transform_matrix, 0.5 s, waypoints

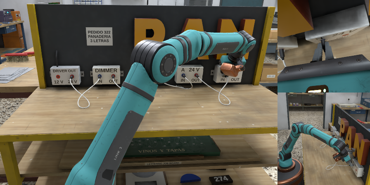R 446 -887 84, 51 -17 -84, -32 -95 0, 11. Camera -458 -13 440, 86 -36 -37, -38 -92 1
matrix: 0.797 -0.317 0.514 0.446 -0.264 -0.949 -0.175 -0.887 0.542 0.004 -0.840 0.084; gripper: 0.011

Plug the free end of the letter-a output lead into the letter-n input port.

matrix: 0.798 -0.316 0.514 0.445 -0.263 -0.949 -0.174 -0.887 0.543 0.004 -0.840 0.084; gripper: 0.032
